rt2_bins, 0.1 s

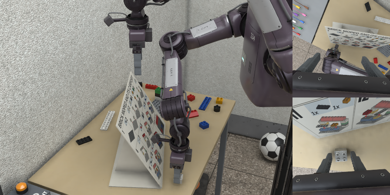R 348 43 27, 0 0 -100, -21 -98 0, 49. L 483 -10 445, 0 0 -100, 0 -100 0, 110. Base. Camera 442 1041 902, 2 -87 -48, -100 -1 -1

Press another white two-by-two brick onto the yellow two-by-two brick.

0 128 128 128 128 128 128 142 128 128 128 128 128 128 0 128 128 128
